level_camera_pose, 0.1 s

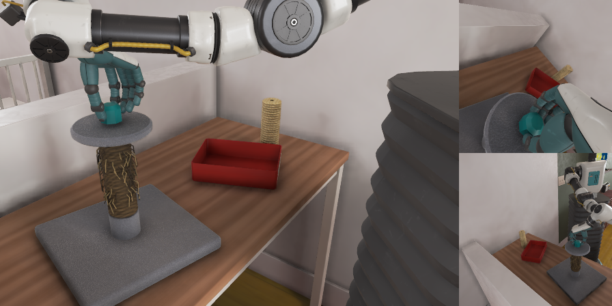R -214 233 655, 0 100 0, 30 0 96, 33, tips 15 23 124, 21 71 126, 4 70 125, -12 67 121, -28 69 109. Base. Camera 536, 1 44 90, 100 -1 0
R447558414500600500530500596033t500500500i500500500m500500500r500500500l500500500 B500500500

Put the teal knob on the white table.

R447558414501600500523500597015t504535488i499481494m501493497l500499500
